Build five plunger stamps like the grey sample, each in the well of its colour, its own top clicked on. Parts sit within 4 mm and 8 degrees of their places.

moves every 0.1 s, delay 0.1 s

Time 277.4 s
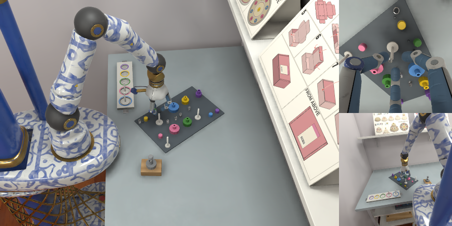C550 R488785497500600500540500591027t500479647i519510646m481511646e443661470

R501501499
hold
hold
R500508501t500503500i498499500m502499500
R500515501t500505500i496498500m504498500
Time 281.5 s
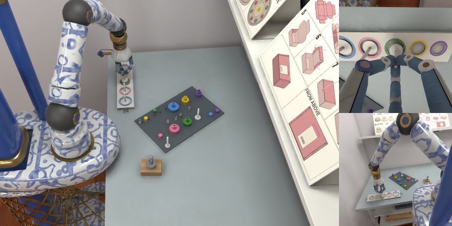C550 R446789557500600500540500591003t500492646i508505645m491505646e425673500

R500505499
R500505499
R500506499
R500506500
R500505500
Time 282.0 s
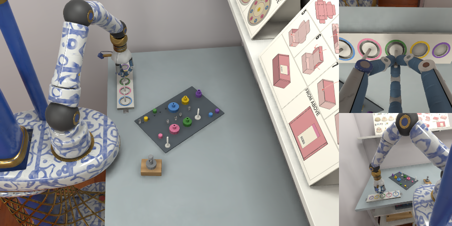C550 R446791557500600500540500591003t500492646i508505645m491505646e426673501

hold
hold
R500501500
hold
Rt500504499i496498498m504497498
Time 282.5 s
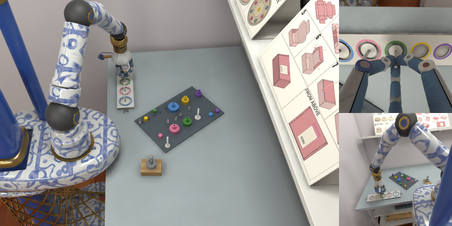C550 R446792557500600500540500591003t500492646i508505645m491505646e426674501

R500500500t500501499i499499499m501499499
R500499500t500499500i501500500m499500500
Rt500498500i501501500m499501500
Rt500498500i502501500m498501500
Rt500498500i502502500m498501500
Rt500493500i506503500m495503500
Rt500490500i508504501m493504500
Ri507504501
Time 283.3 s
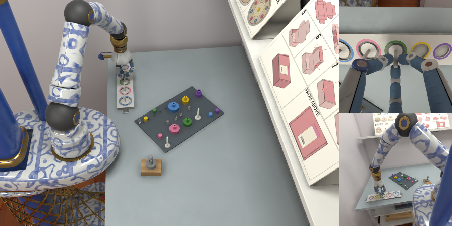C550 R446792557500600500540500591013t500486646i512507645m487508646e426674501

Rm496502501
hold
R500497500
R501492499i501500500
R504484497
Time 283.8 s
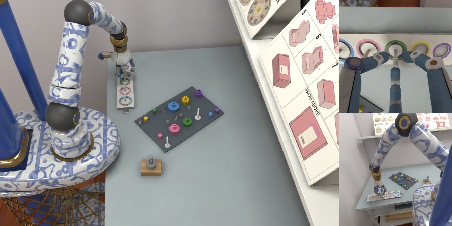C550 R446791557500600500540500591026t500479646i518511646m482510647e426674501

R510475493
R520472487t500499500
R533474479
R543480472
R549486467
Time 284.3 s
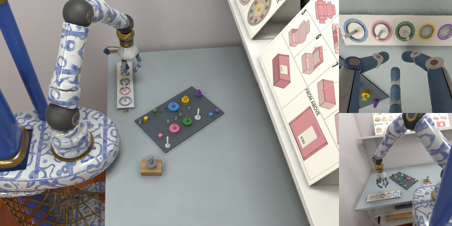C550 R457779550500600500540500592027t500478646i519510646m482510647e428668493

R553493466
R554498465
R553502465
R553504465
R553506466e524508495
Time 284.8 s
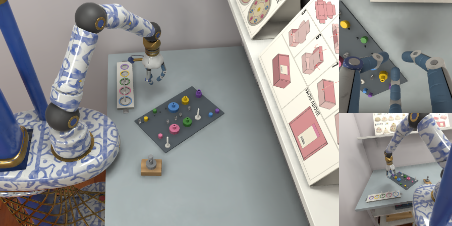C550 R482777534500600500540500592027t500478646i519510646m482510647e439666484

R553507466
R553507466
R552508465
R549508467
R545508471
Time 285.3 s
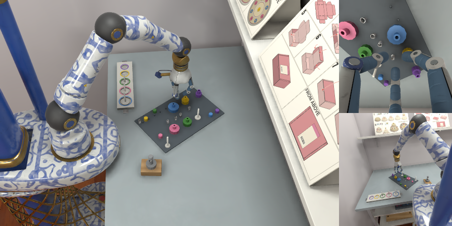C550 R513781514499600500540500592027t500478646i519510646m482510647e454672480

R538508475
R530508480
R521508486
R512507492
R506504496
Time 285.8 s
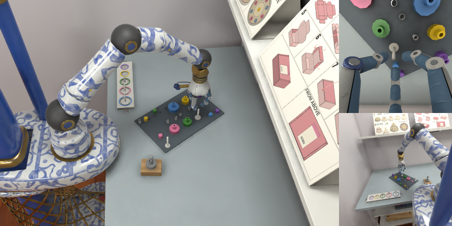C550 R530785504500600500540500592027t500478646i519510646m482510647e466680477

hold
hold
R500500500
hold
R500504500t500504500i496498500m505497500
R500512501
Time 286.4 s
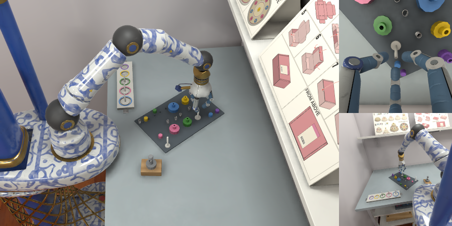C550 R531786502500600500540500592027t500478646i519510646m482510647e467681476

R500516502t500504500i496498500
R500514501t500504500i496498500m505497499
R499509500t500504500i496498500m505497499
Rt500504500i496498500m505497500
Rt500504500i496497500
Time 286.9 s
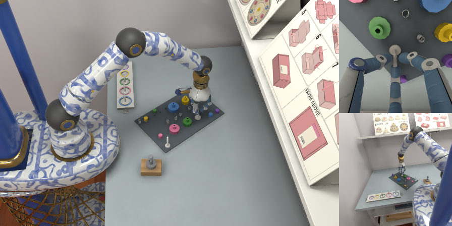C550 R531793503500600500540500592012t500485646i513507647m489506646e469684477

Rt500504500i496498500
Rt500501500i499499499m501499499
Rt500503498i495497497m506497497
Rt500506497i492495495m510495495
hold
